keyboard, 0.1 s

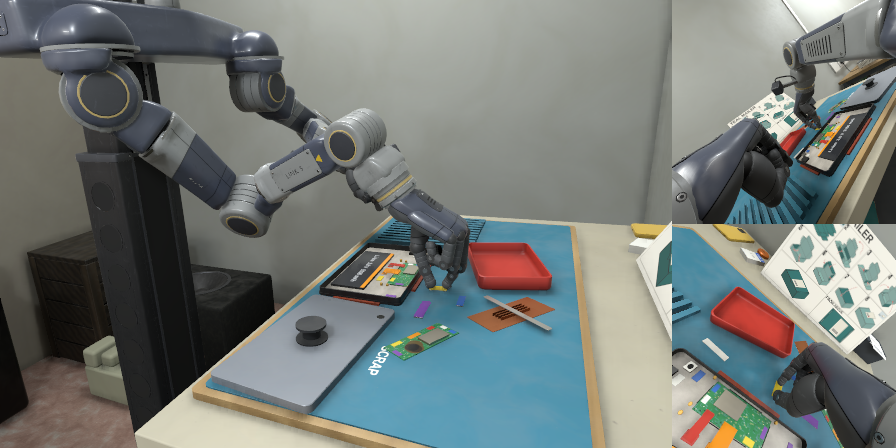R 136 274 623, 0 100 0, 95 0 -32, 1, tips 14 34 124, 16 57 125, 6 44 70, -10 40 62, -21 39 55. L 70 216 848, 32 79 -53, -41 61 68, 0, tips 21 -44 80, 17 -47 124, 6 -44 75, -10 -40 66, -22 -39 60. Base. Camera 1140, -1 28 96, 100 5 0

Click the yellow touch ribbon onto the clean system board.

R> x1 middle 0 0 -1 ring 0 0 -1 little -1 0 -1
